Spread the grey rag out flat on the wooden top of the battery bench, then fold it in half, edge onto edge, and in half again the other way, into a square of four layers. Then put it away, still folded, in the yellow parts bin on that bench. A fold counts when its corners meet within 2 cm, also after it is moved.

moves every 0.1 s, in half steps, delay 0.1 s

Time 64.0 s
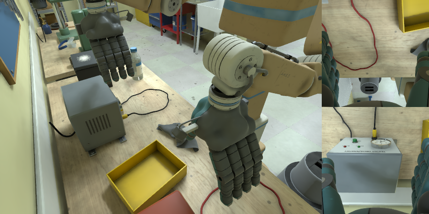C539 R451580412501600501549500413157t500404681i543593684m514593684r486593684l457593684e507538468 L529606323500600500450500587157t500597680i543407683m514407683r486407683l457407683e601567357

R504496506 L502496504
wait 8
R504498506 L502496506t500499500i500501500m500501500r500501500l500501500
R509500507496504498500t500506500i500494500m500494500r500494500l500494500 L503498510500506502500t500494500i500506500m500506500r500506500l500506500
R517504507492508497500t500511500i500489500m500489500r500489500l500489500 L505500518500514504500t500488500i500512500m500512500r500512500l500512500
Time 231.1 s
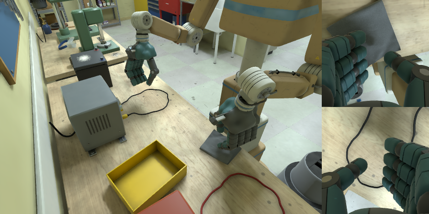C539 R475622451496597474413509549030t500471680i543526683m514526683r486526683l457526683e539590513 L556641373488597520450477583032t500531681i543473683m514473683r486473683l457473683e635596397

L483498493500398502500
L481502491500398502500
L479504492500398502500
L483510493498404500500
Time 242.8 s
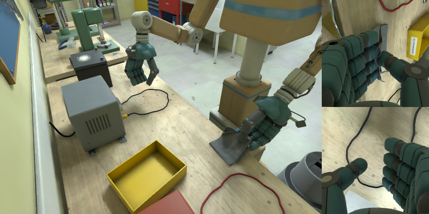C539 R475622451495597474413509549030t500471680i543526683m514526683r486526683l457526683e539589513 L574641370436569468438428469000t500516681i543494684m514494684r486494684l457494684e678583445

L481460487510510477500
L475462486510508475500
L473464484510508475500
L477472488508508479500
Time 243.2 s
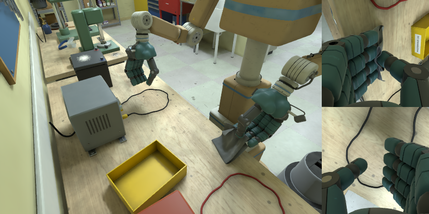C539 R475622451495597474413509549030t500471680i543526683m514526683r486526683l457526683e539589513 L569633367447582478424442469000t500516681i543494684m514494684r486494684l457494684e672590429

L485480493505506486500
L494488496503502492500
L500492500
hold
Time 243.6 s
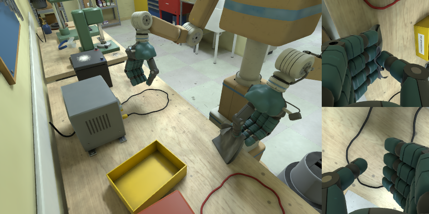C539 R475622451495597474413509549030t500471680i543526683m514526683r486526683l457526683e539589513 L566629365455588483417452470000t500516681i543494684m514494684r486494684l457494684e664594416

hold
hold
hold
hold
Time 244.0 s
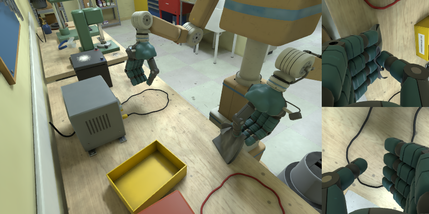C539 R475622451495597474413509549030t500471680i543526683m514526683r486526683l457526683e539589513 L566628365456588484417453470000t500516681i543494684m514494684r486494684l457494684e664594415

hold
L508506505496498506500
L517514511495496512500
L525524516492494521500
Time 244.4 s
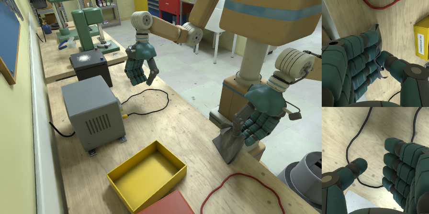C539 R475622451495597474413509549030t500471680i543526683m514526683r486526683l457526683e539589513 L566629365455588483418452470000t500516681i543494684m514494684r486494684l457494684e665594417

L529530518490494527500
L531536518490492527500
L529538516488490527500
L527538516488490525500
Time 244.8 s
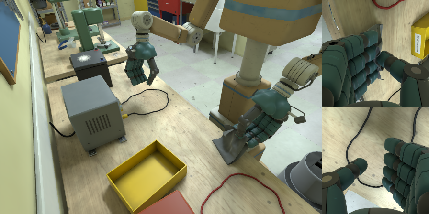C539 R475622451495597474413509549030t500471680i543526683m514526683r486526683l457526683e539589513 L571636368442578475429437469000t500516681i543494684m514494684r486494684l457494684e676588434

L525538514490490523500t500490496
L523534512491492519500
L521530508493494515500
L519526509495498510500
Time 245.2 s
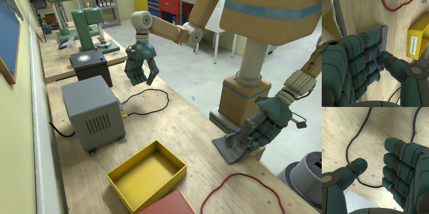C539 R475622451496597474413509549030t500471680i543526683m514526683r486526683l457526683e539589513 L576644371432565465442424470000t500516681i543494684m514494684r486494684l457494684e680581448

L517524507497498508500
L512520505496500506500
L508512503
L506504504
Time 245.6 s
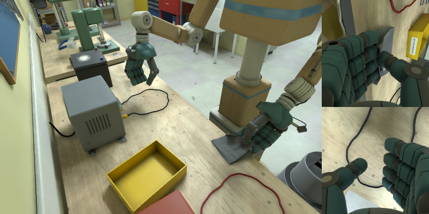C539 R475622451496597474413509549030t500471680i543526683m514526683r486526683l457526683e539589513 L579649372429559462448420472000t500516681i543494684m514494684r486494684l457494684e682579450

L504500502500498500500
hold
hold
hold
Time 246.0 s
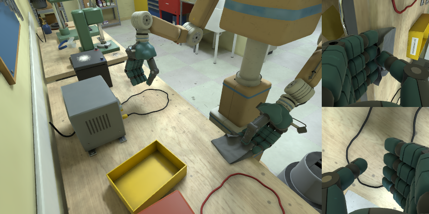C539 R475622451495597474413509549030t500471680i543526683m514526683r486526683l457526683e539589513 L579650372429558461448419472000t500516681i543494684m514494684r486494684l457494684e682579451

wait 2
L498492500
L496488498t500496498i500499499m500499499r500499499l500499499
L496490498t500505499i500489499m500489499r500489499l500489499
L500494498t500511500i500481500m500481500r500481500l500481500
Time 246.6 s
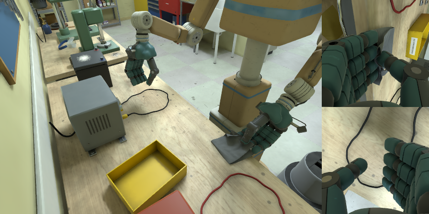C539 R475622451495597474413509549030t500471680i543526683m514526683r486526683l457526683e539589513 L579649372429559461448419472000t500516681i543494684m514494684r486494684l457494684e682579451

L502494500t500514500i500485499m500484499r500484499l500485499
L502494500t500510500i500489500m500488500r500488500l500489500
L500494502
L500494500m500497500r500497500
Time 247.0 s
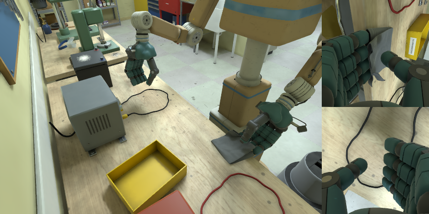C539 R475622451495597474413509549030t500471680i543526683m514526683r486526683l457526683e539589513 L578648372429559461448419472023t500526681i543477684m514477684r486477684l457477684e682579451

Li500499500l500499500
L502496500
L502496502
hold
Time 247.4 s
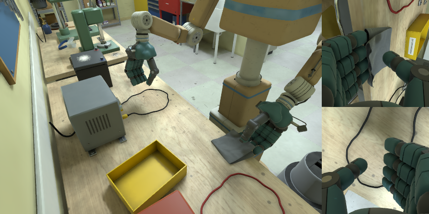C539 R475622451495597474413509549030t500471680i543526683m514526683r486526683l457526683e539589513 L578648372429559461448419472028t500528680i543475684m514475684r486475684l457475684e682579451

hold
hold
L506498498500506502500
L508498493498510502500
L511500491498514504500
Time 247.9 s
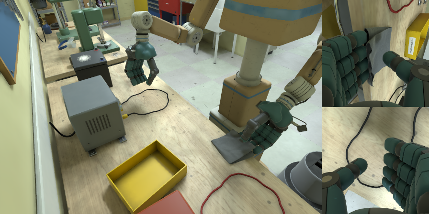C539 R475622451495597474413509549030t500471680i543526683m514526683r486526683l457526683e539589513 L578647372428558462448419472028t500528680i543475684m514475684r486475684l457475684e683579450

L511500489498516504500
L511498489500516502500
L509498491500512502500
L508498497
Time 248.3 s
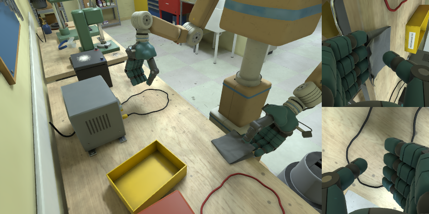C539 R475622451495597474413509549030t500471680i543526683m514526683r486526683l457526683e539589513 L580648369423556470448417479028t500528680i543475684m514475684r486475684l457475684e690579439

hold
hold
hold
hold
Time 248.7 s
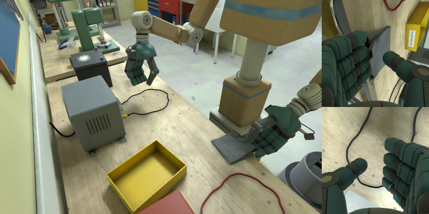C539 R475622451495597474413509549030t500471680i543526683m514526683r486526683l457526683e539589513 L581648369422556472447417481028t500528680i543475684m514475684r486475684l457475684e691578436

hold
L502500500t500495500i500506500m500506500r500506500l500506500
L504502502
Lt500495500
L504502504t500495500i500506500m500506500r500506500l500506500
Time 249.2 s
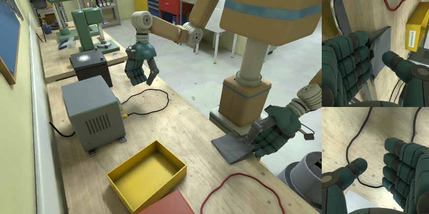C539 R475622451495597474413509549030t500471680i543526683m514526683r486526683l457526683e539589513 L581648369422556472448417481022t500526680i543478684m514478684r486478684l457478684e691578436

L504502502t500495500i500505500m500505500r500505500l500505500
L504502502t500495500i500505500m500505500r500505500l500505500
L504502502t500495500i500506500m500506500r500506500l500506500
L504502502t500495500i500505500m500505500r500505500l500505500
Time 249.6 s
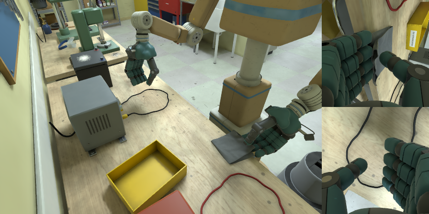C539 R475622451495597474413509549030t500471680i543526683m514526683r486526683l457526683e539589513 L582649369422556472447417481011t500521680i543484684m514484684r486484684l457484684e691578436

L504502502t500495500i500506500m500506500r500506500l500506500
L504502504t500495500i500506500m500506500r500506500l500506500
Lt500495500i500506500m500506500r500506500l500506500
Lt500495500i500506500m500506500r500506500l500506500
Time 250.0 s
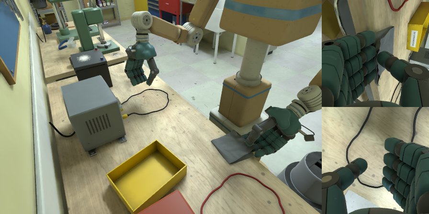C539 R475622451495597474413509549030t500471680i543526683m514526683r486526683l457526683e539589513 L582650369422556472447417481000t500516680i543491684m514491684r486491684l457491684e691578437

Lt500495500
L502496500t500497499i500502499m500502499r500502499l500502499
L500490500t500493497i500504498m500504498r500504498l500504498
L496480498t500490496i500505498m500505498r500505498l500505498
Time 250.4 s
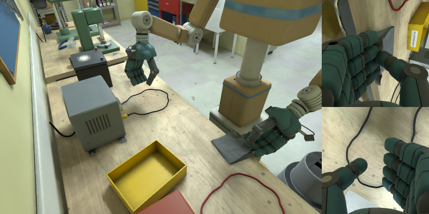C539 R475622451495597474413509549030t500471680i543526683m514526683r486526683l457526683e539589513 L582650369422556472447417481000t500515681i543494684m514494684r486494684l457494684e691578437

L492472497502502496500t500490496
L488468497503502492500
L486470495503500488500i500505498m500505498r500505498l500505498
L487472493503500486500
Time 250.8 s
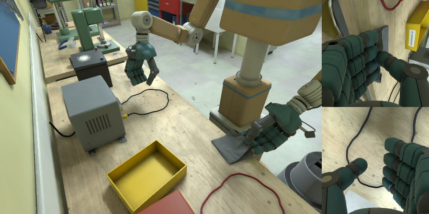C539 R475622451495597474413509549030t500471680i543526683m514526683r486526683l457526683e539589513 L580645368424560474444420480000t500515681i543494684m514494684r486494684l457494684e692578435

hold
L500492500
L502498502500498500500
hold
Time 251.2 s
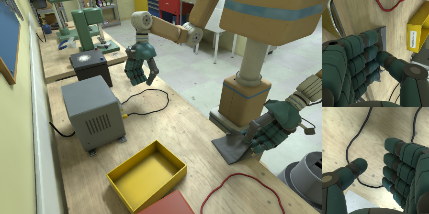C539 R475622451495597474413509549030t500471680i543526683m514526683r486526683l457526683e539589513 L579642367428564474440423479000t500515681i543494684m514494684r486494684l457494684e691579433

hold
hold
hold
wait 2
L500490500502502496500
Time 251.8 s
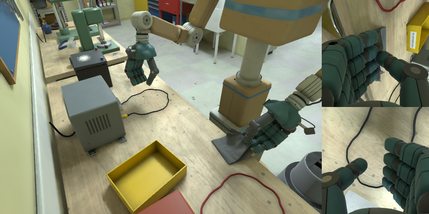C539 R475622451495597474413509549030t500471680i543526683m514526683r486526683l457526683e539589513 L579642367428564474440423478000t500515681i543494684m514494684r486494684l457494684e691579434

L498480498505502490500
L494470494507502481500
L489466493508504475500
L485464491508504473500
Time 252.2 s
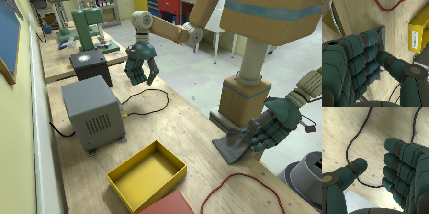C539 R475622451495597474413509549030t500471680i543526683m514526683r486526683l457526683e539589513 L578640367431568476435427477000t500515681i543494684m514494684r486494684l457494684e690581429

L481466491508502473500
L483472493506502477500
L488478495505502484500
L496488498
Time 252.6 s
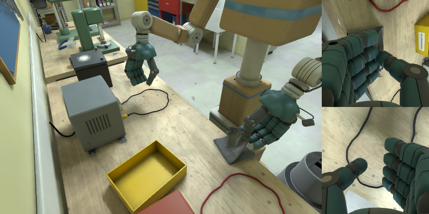C539 R475622451495597474413509549030t500471680i543526683m514526683r486526683l457526683e539589513 L574633365446582483422443475000t500515681i543494684m514494684r486494684l457494684e683586417

hold
L502496502500500500500
hold
hold
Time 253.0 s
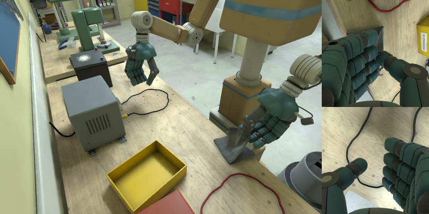C539 R475622451495597474413509549030t500471680i543526683m514526683r486526683l457526683e539589513 L574632365449585484419447474000t500515681i543494684m514494684r486494684l457494684e681587413

L500498502
hold
hold
L500498504
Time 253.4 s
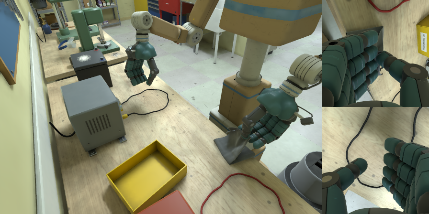C539 R475622451495597474413509549030t500471680i543526683m514526683r486526683l457526683e539589513 L574631364449585484419447474000t500515681i543494684m514494684r486494684l457494684e680588413

hold
hold
L502496502
hold
L496494496500502500500
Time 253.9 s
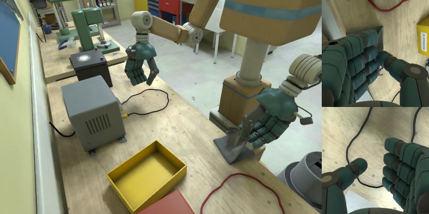C539 R475622451495597474413509549030t500471680i543526683m514526683r486526683l457526683e539589513 L574632365449585484419447474000t500515681i543494684m514494684r486494684l457494684e680588414

L485492489500506500500
L472486478500510500500
L462482469500514500500
L453480465500516500500
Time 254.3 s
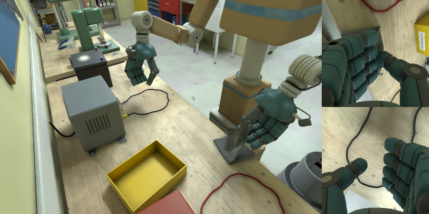C539 R475622451495597474413509549030t500471680i543526683m514526683r486526683l457526683e539589513 L570630362449585486418447478000t500515681i543494684m514494684r486494684l457494684e678588407

L447482468500512500500
L444488474500508500500
L442492480
L445498484
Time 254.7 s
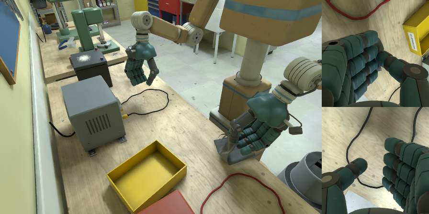C539 R475622451495597475413509549030t500471680i543526683m514526683r486526683l457526683e539589513 L559628355448585491417447485000t500515681i543494684m514494684r486494684l457494684e669589392

L449504486
L463508489
L480508496
L506506504498498502500
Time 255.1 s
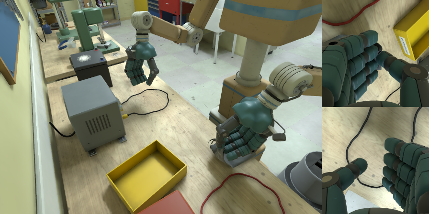C539 R475622451495597474413509549030t500471680i543526683m514526683r486526683l457526683e539590513 L548629352448585491416447485000t500515681i543494684m514494684r486494684l457494684e657592390

L533504512498498504500
L550506518499496508500
L554512520499494510500
L552518520497490514500
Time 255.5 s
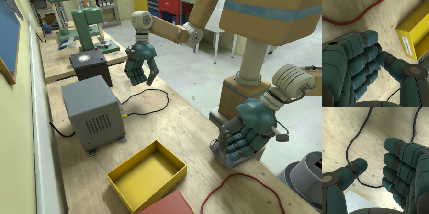C539 R475622451495597474413509549030t500471680i543526683m514526683r486526683l457526683e539590513 L553631353446583490418445484000t500515681i543494684m514494684r486494684l457494684e663592394

L548522518495488516500
L548524518495488516500
L544526519495490516500
L541526517495492516500
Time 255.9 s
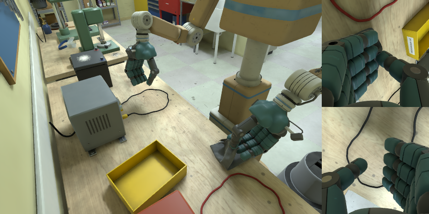C539 R475622451496597474413509549030t500471680i543526683m514526683r486526683l457526683e539589513 L562635356439578484425437480000t500515681i543494684m514494684r486494684l457494684e677589407

L541528517495494514500
L539526515495496512500
L533522512497498510500
L529518510499498508500
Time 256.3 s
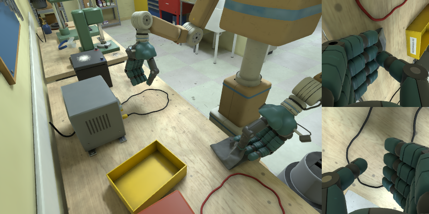C539 R475622451495597474413509549030t500471680i543526683m514526683r486526683l457526683e539589513 L571642360431569477435427479000t500515681i543494684m514494684r486494684l457494684e686584419

L525516510498500506500
L521514508498500504500
L517510507
L510504505
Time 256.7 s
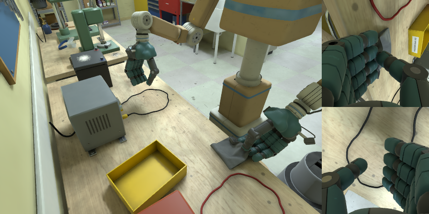C539 R475622451495597474413509549030t500471680i543526683m514526683r486526683l457526683e539589513 L577646361428565476438424479000t500515681i543494684m514494684r486494684l457494684e690581423

hold
L502498502
hold
hold
L508498501498502504500
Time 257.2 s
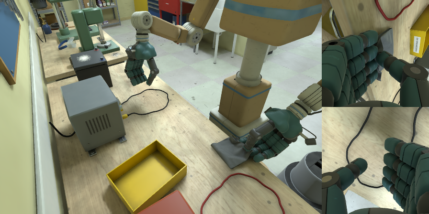C539 R475622451495597474413509549030t500471680i543526683m514526683r486526683l457526683e539589513 L578647362428565476438424479000t500515681i543494684m514494684r486494684l457494684e691581424

L514500501498506506500
L520502500498506506500
L518502499498506506500
L512500501
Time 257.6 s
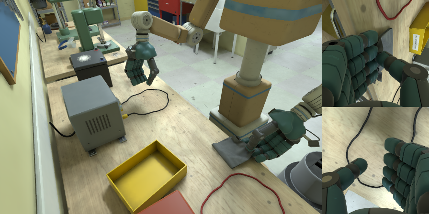C539 R475622451495597474413509549030t500471680i543526683m514526683r486526683l457526683e539589513 L580647361425562478440422482000t500515681i543494684m514494684r486494684l457494684e694579422

L504498502
hold
hold
L500496502t500492496i500502498m500502498r500502498l500502498
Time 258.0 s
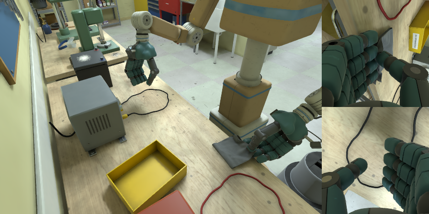C539 R475622451495597474413509549030t500471680i543526683m514526683r486526683l457526683e539589513 L581648361424561479441421483000t500515681i543494684m514494684r486494684l457494684e695578421

L498492500t500502498i500492499m500492499r500492499l500492499
L494488498t500513499i500486499m500486499r500486499l500486499
L494486498t500518500i500480500m500480500r500480500l500480500
L498488502i500483500m500483500r500483500l500483500
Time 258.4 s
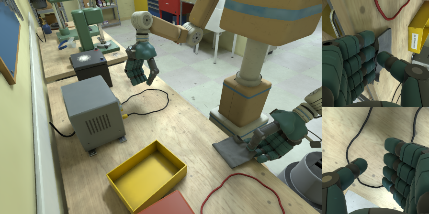C539 R475622451495597474413509549030t500471680i543526683m514526683r486526683l457526683e539589513 L581647361424561479441421483002t500516680i543488683m514488683r486488683l457488683e695578421

L504492504i500488500m500488500r500488500l500488500
L510496505
L512496505
L514498505
